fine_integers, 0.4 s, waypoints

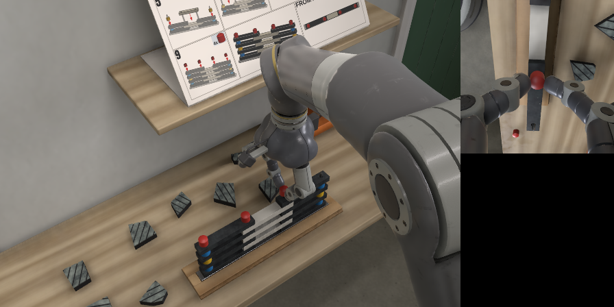R 631 86 149, 2 1 -100, 92 40 2, 14, tips 0 -19 176, 30 100 174, 0 17 178, -30 102 173. Base. Camera 64 249 847, 69 -7 -72, -17 -98 -6
63068,8560,14907,17151,26189,238,1350,0,-1934,17590,3034,10042,17351,0,1746,17781,-3034,10165,17326,0,0,0

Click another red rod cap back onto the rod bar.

63085,8299,14605,17128,26239,306,70,0,-533,16988,3034,9793,17449,0,-358,16880,-3034,9810,17457,-75,5,4
